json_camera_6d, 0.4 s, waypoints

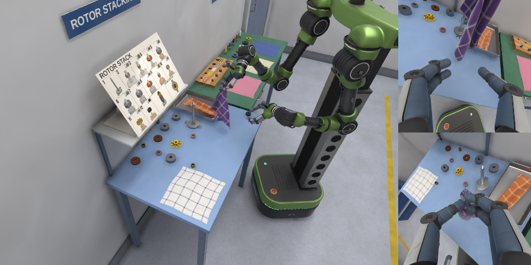R 139 -248 1478, -63 71 32, -22 -55 80, 0, tips 0 -6 142, 12 7 145, -12 7 144. L 296 -99 1499, -75 14 65, 30 -80 52, 50, tips 0 34 146, 12 -33 147, -12 -33 147. Base. Camera 1153, 2 -71 -70
{"right": {"position": [0.139, -0.248, 1.478], "rotation": [-0.748, -0.431, -0.505, -0.223, -0.554, 0.802], "gripper": 0.000, "thumb": [0.000, -0.006, 0.142], "index": [0.012, 0.007, 0.145], "middle": [-0.012, 0.007, 0.144]}, "left": {"position": [0.296, -0.099, 1.499], "rotation": [-0.595, -0.581, -0.555, 0.297, -0.801, 0.520], "gripper": 0.050, "thumb": [0.000, 0.034, 0.146], "index": [0.012, -0.033, 0.147], "middle": [-0.012, -0.033, 0.147]}, "base": [0.000, 0.000, 0.000]}

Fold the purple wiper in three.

{"right": {"position": [0.139, -0.248, 1.478], "rotation": [-0.747, -0.431, -0.506, -0.223, -0.554, 0.802], "gripper": 0.000, "thumb": [0.000, 0.011, 0.132], "index": [0.012, -0.007, 0.137], "middle": [-0.012, -0.008, 0.137]}, "left": {"position": [0.296, -0.099, 1.499], "rotation": [-0.595, -0.581, -0.555, 0.297, -0.801, 0.520], "gripper": 0.050, "thumb": [0.000, 0.035, 0.146], "index": [0.012, -0.034, 0.147], "middle": [-0.012, -0.034, 0.147]}, "base": [0.000, 0.000, 0.000]}
